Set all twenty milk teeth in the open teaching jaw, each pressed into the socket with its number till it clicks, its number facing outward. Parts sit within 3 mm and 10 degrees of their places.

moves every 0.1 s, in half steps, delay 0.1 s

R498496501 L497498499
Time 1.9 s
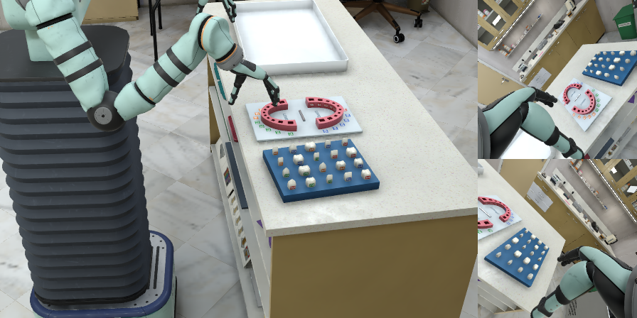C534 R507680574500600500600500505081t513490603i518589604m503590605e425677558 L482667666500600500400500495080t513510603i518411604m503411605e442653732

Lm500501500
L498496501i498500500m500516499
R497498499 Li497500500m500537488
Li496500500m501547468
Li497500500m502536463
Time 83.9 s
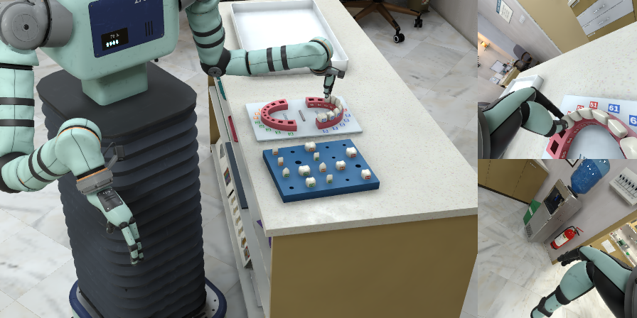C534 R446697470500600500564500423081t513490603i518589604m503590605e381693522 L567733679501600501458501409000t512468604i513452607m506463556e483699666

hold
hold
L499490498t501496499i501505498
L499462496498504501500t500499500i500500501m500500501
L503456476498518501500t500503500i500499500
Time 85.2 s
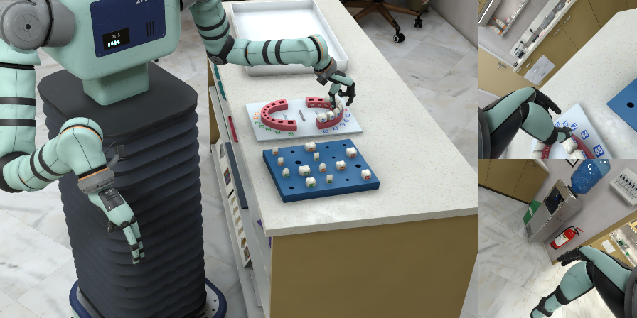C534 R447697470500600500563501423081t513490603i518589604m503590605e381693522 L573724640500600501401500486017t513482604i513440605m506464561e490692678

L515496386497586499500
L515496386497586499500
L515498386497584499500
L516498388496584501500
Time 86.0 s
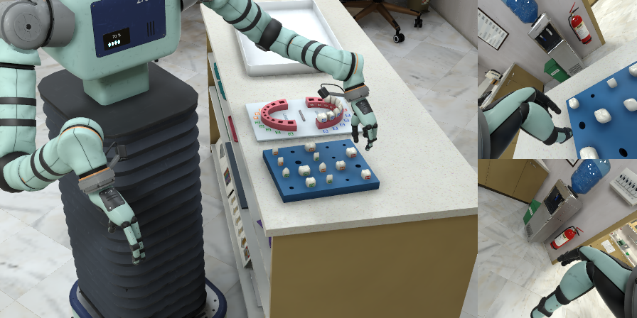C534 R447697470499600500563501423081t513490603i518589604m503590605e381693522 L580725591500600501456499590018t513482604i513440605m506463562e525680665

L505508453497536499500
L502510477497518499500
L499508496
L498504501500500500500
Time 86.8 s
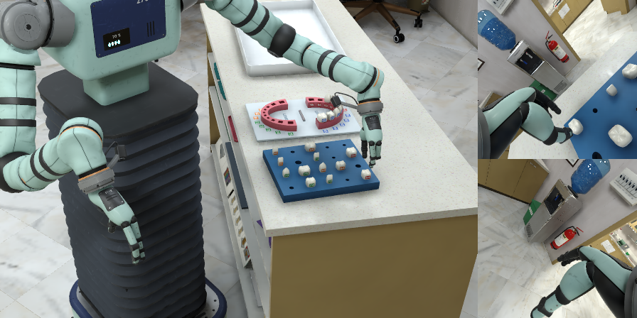C534 R447697470500600500563501423081t513490603i518589604m503590605e381693522 L581728583500600500477500597018t513482604i513440605m506463562e527680658

L497536502
L498532501t500497500i500502500
L498524501t500495500i500504500
L498514501
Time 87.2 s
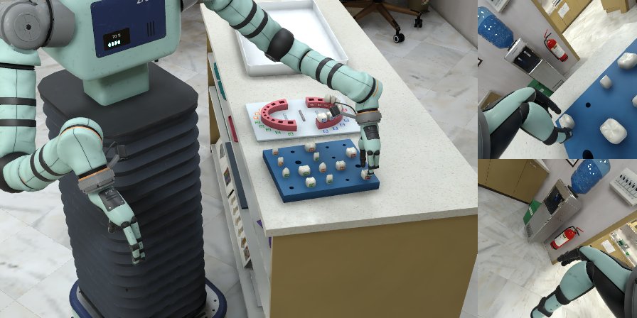C534 R447697470500600500563501423081t513490603i518589604m503590605e381693522 L581737583499600500478500597016t513481604i513440605m506463562e526683656

Lt500496500i500504500
Lt500496500i500504500
Lt500501500i500501500
Lt500497499i500504499
L498490501t501494498i501506498m500500497
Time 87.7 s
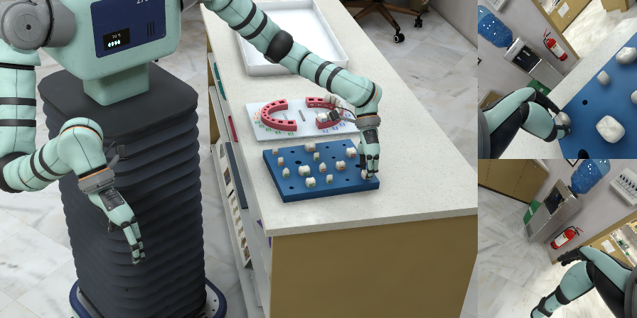C534 R447697470500600500563501423081t513490603i518589604m503590605e381693522 L581738583500600500477500597011t513478605i513443605m506463562e526683655

L498480501
L498466501t501493499i501506499
L498456501m500500497
L497450499t500494499
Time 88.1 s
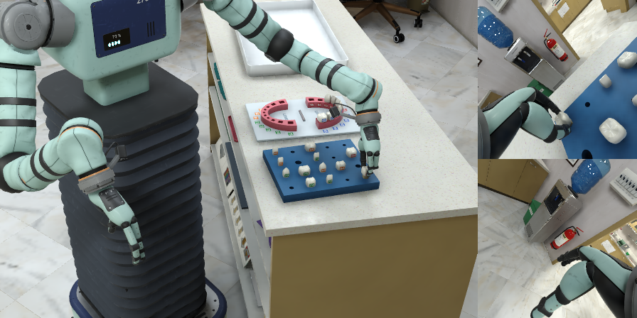C534 R447697470500600500563501423081t513490603i518589604m503590605e381693522 L581733583500600500477500597010t513476604i513444605m506463559e527681658

L498450504500498500500m500500497
L494460523500484500500
L490468546500464500500e477498552
L484476573500444500500m500499498e455506569
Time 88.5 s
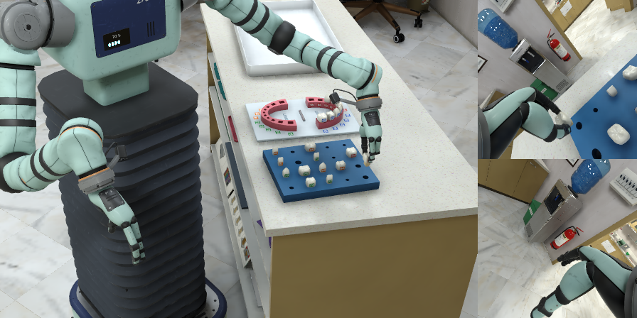C534 R447697470500600500564501423081t513490603i518589604m503590605e381693522 L580724586500600500468500595010t513476604i513444605m506463556e526679665

L479484594500428500500e436512577
L477488602500420500500e424518566
L477494602500418500500e419526548
L477496602500418500500e416530530
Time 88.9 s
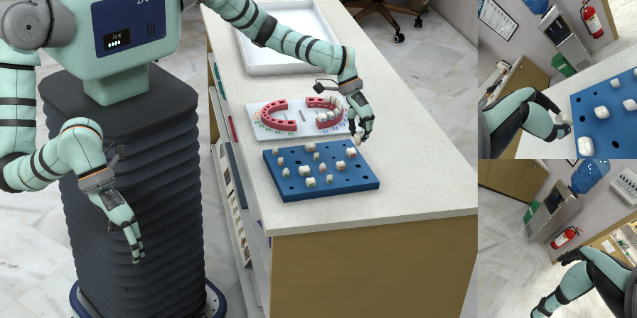C534 R446696470500600500563500423081t513490603i518589604m503590605e381693522 L576721607500600500423500564010t513476604i513444605m506462554e510682680

L478498604502418499500e418532514
L478498604503418501500
L478498604503418501500
L478500604503418501500
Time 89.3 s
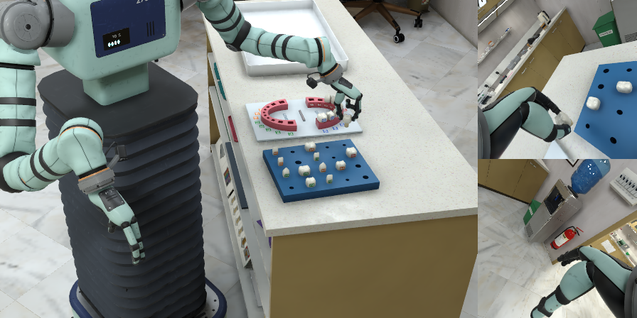C534 R447697470500600500564501423081t513490603i518589604m503590605e381693522 L572721629500600499400500507010t513476604i513444605m506462554e493689682

L477500602503418501500
L476500603503418501500
L477502605503418501500
L477502602501420502500e480528449
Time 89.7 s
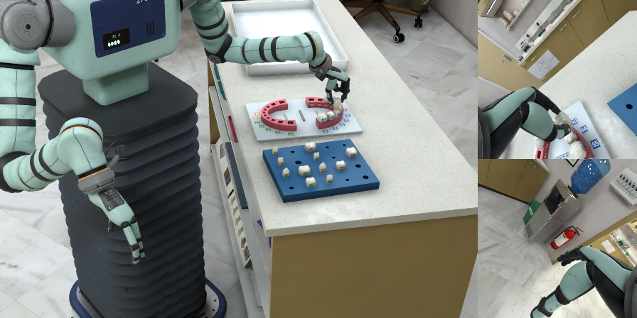C534 R447697470500600500563501423081t513490603i518589604m503590605e381693522 L567721652501600499415500448010t513476604i513444605m506462554e482696673

L476504601502420503500e496524447
L479504594504424502500e507520447
L483504582503434501500e515514454
L485508561501450502500e515508468
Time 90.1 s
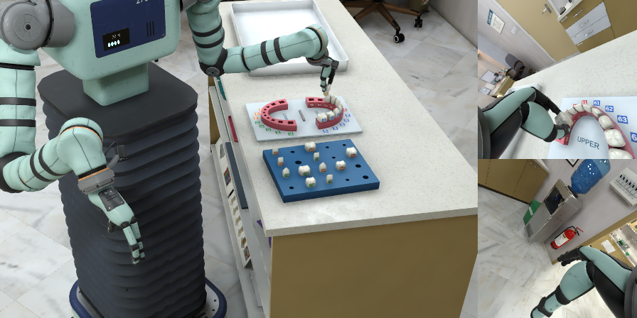C534 R447697470500600500563500423081t513490603i518589604m503590605e381693522 L563721674501600499458499409010t513476604i513444605m506462554e482700663

L489512541502466503500
L493512522503482501500
L496510505
L497506499501500502500
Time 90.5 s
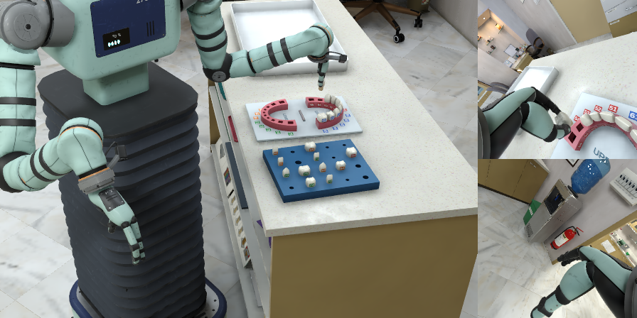C534 R447697470500600500564501423081t513490603i518589604m503590605e381693522 L561724682501600500479500402010t513476604i513444605m506462554e484701661

hold
hold
hold
L498512501500498500500
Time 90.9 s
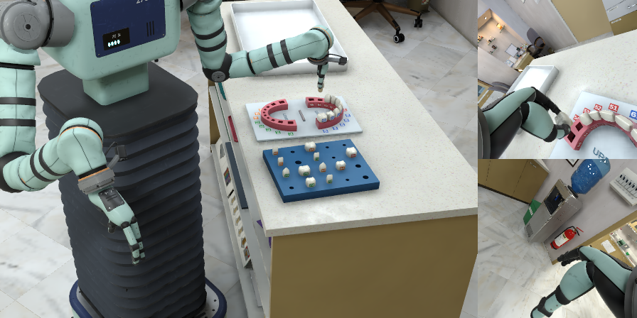C534 R447697470500600500563501423081t513490603i518589604m503590605e381693522 L561725681500600500478500402010t513476604i513444605m506462554e484701661

L498526501
L497528502
L498524501
L498520501
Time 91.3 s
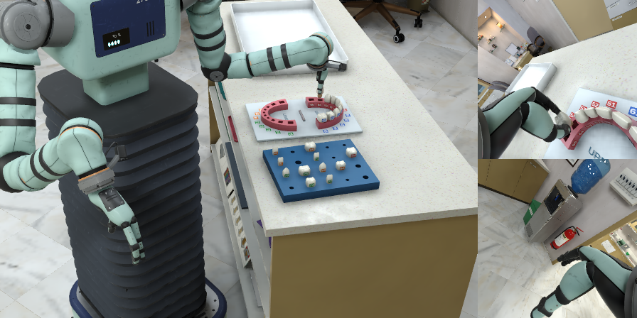C534 R447697470500600500563501423081t513490603i518589604m503590605e381693522 L561731681500600500479500402010t513476604i513444605m506462554e483700662

L498518501t500496499i500505499
L497516499t500499500i500502500
L497514499t500501500i500499500
L498508501t500501500i500499500e498498508
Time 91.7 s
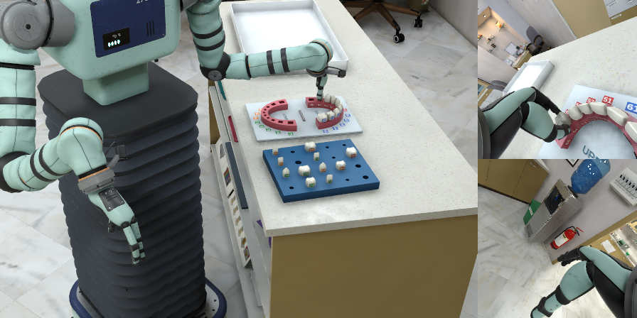C534 R447697470500600500563501423081t513490603i518589604m503590605e381693522 L561736681500600500479500402011t513477605i513443606m506462554e482700662

L498498501t500502500i500498500e500498507
L499478498t500503500i500497500e502502496
L497464492e504504488
L494470480t500502500i500499500m500501504
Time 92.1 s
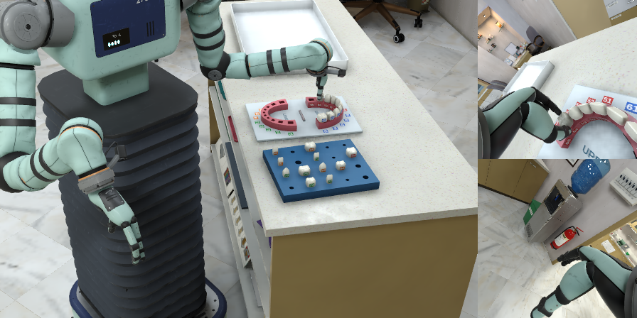C534 R447697470500600500563501423081t513490603i518589604m503590605e381693522 L561732681500600500479500402015t513480605i513441606m506462554e482701662

L493486471m500500505
L495502479m500500505
L498512494m499500505
L498518501m499500502
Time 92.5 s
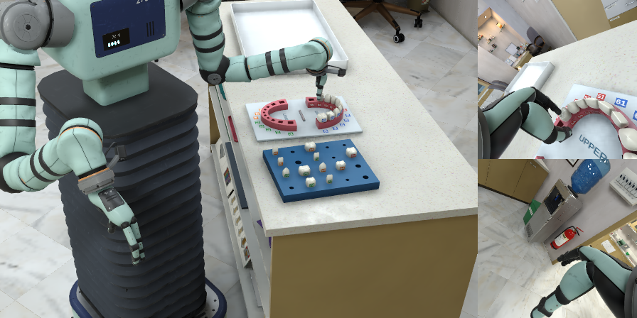C534 R446697470500600500563501423081t513490603i518589604m503590605e381693522 L560732676500600501479501402016t512480605i512441605m506463560e482701659

L497524502m500500502
L498524501m500500501
hold
hold
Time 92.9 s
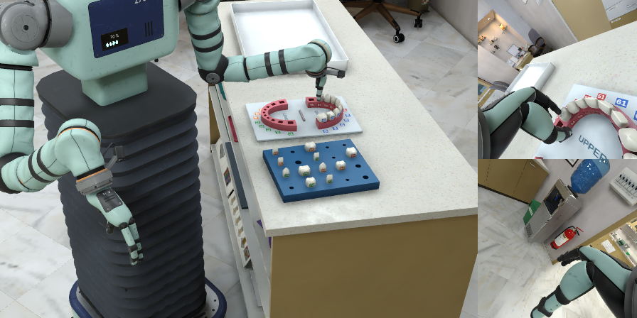C534 R446697470500600501563501423081t513490603i518589604m503590605e381693522 L560732676501600502479503402016t512480605i513441605m505463562e482701659

hold
L498494501t500504500i500496501
L499470498494502502500i500495501e504502495
L503464493496516501500i500497500
L502470484498536501500i500499500m500500501
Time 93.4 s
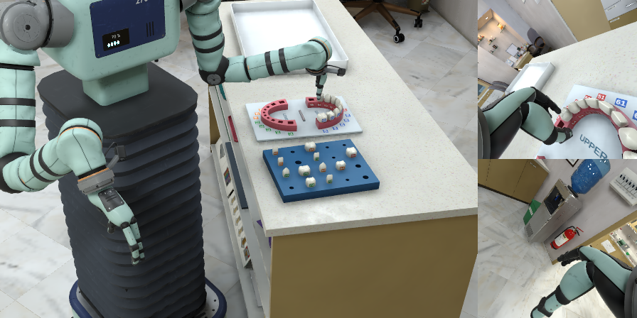C534 R447697470499600500563501423081t513490603i518589604m503590605e381693522 L561729676501600500477500403020t512483605i513437606m505463562e481701660

L503478472500558500500i500501500
L506484462500574500500e473466588
L508492458498580501500
L509496456497580499500
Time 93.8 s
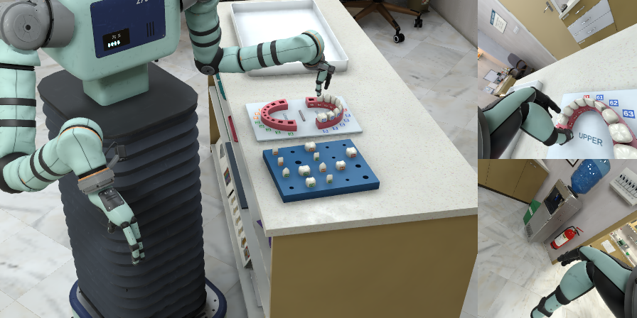C534 R446697470500600500563501423081t513490603i518589604m503590605e381693522 L562725669500600501435501424021t512484605i513437606m505463563e477695676

L509498453497578499500
L510498450497576499500e512446574
L510496447497574499500e523444566
L510496447497572499500
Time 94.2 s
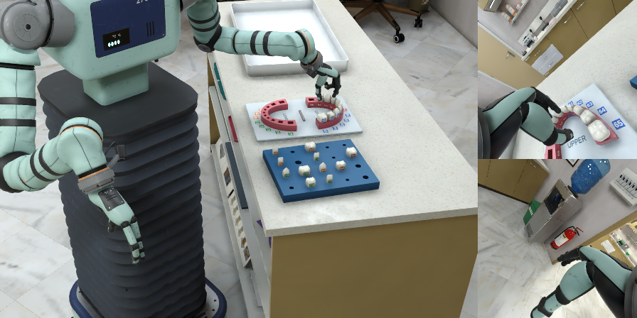C534 R446697470500600500563501423081t513490603i518589604m503590605e381693522 L564725658500600501404500472021t512484605i513437606m505463563e479684692

L510496447497570499500
L511496444498570501500
L512496443498568501500
L514496442497564499500
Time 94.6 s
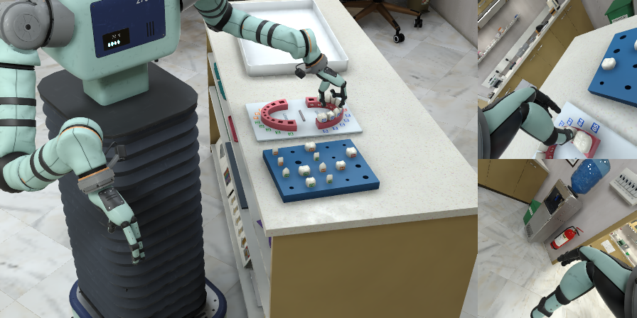C534 R446697470500600500563500423081t513490603i518589604m503590605e381693522 L567725646500600501403500525021t512484605i513437606m505463563e489674699

L515496439497562499500
L514496438497560499500
L514494435497560499500
L513496433500558500500e576470477
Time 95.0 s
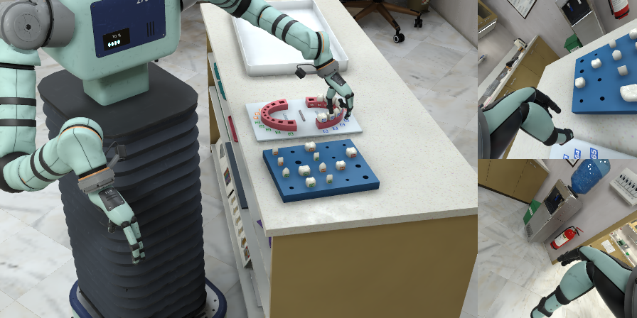C534 R447697470500600500563500423081t513490603i518589604m503590605e381693522 L570725632500600500425500566021t512484605i513437606m505463563e506664699

L515496432500554500500e571482466
L513494431498552501500e566490458
L512492436497548499500
L512494443499540498500
